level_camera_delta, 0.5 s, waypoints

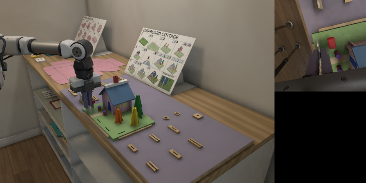R -201 421 798, 0 100 0, 82 0 58, 6. Base. Camera 481, 0 42 91, 100 1 0

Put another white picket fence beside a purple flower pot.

R470464564500500500514 B500500500
